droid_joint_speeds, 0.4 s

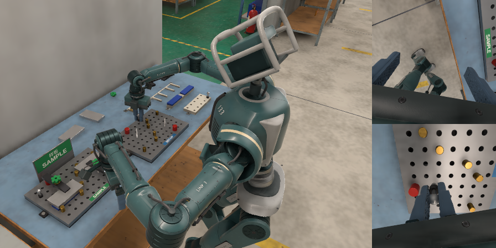R joints 90 29 -95 80 -89 86 -40, 535 -146 109, -1 0 -100, -100 0 1, 15. L joints 117 77 -108 117 99 -94 86, 373 349 194, 0 0 -100, 72 -70 0, 110. Torso joints 388. Base. Camera -1 888 941, 22 -77 -60, -95 -31 5

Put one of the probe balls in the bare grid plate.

[-0.16, -0.68, -0.02, -0.78, -0.03, -0.08, -0.18, 1.00, 0.00, 0.00, 0.00, 0.00, 0.00, 0.00, 0.00, 0.00, 0.000, 0.000, 0.000, 0.000]
